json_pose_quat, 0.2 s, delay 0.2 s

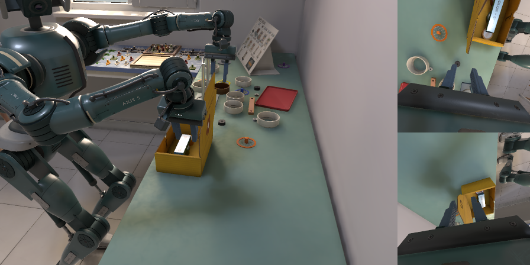R 578 -212 972, 0 34 -94, -100 4 1, 35. L 595 201 977, -1 -17 -99, -100 -2 2, 33. Base. Camera 773 -913 1415, -19 84 -51, 98 22 0
{"right": {"position": [0.578, -0.212, 0.972], "rotation": [0.120, -0.680, 0.713, 0.123], "gripper": 0.035}, "left": {"position": [0.595, 0.201, 0.977], "rotation": [0.064, 0.712, -0.698, 0.053], "gripper": 0.033}, "base": [0.000, 0.000, 0.000]}

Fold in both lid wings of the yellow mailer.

{"right": {"position": [0.593, -0.216, 0.977], "rotation": [0.113, -0.709, 0.686, 0.122]}, "left": {"position": [0.594, 0.201, 0.977]}}
